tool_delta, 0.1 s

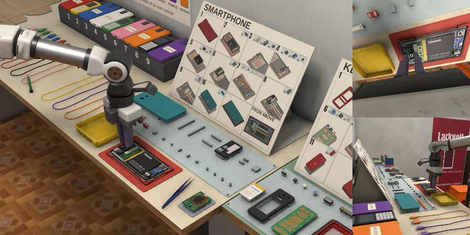R -175 911 1255, 0 100 0, 64 0 -77, 15. Camera 949, -3 56 83, 100 5 0

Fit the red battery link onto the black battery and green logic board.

R501499498500500497500
